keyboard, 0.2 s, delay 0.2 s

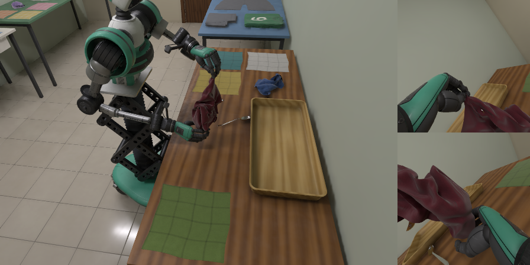R -2 813 961, 85 26 46, 48 0 -88, 42, tips 15 20 124, 21 76 125, 4 78 125, -12 75 122, -28 77 109. L 38 553 985, 40 83 -38, -60 55 58, 0, tips 15 -59 116, 25 -59 126, 4 -53 125, -12 -49 121, -27 -51 110. Base. Camera 1680, -2 66 75, 100 3 0

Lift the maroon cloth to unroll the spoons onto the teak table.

R> x12 thumb 0 5 -1 index 0 -4 0 middle 0 -2 0 ring 0 -2 0 little 0 -3 0
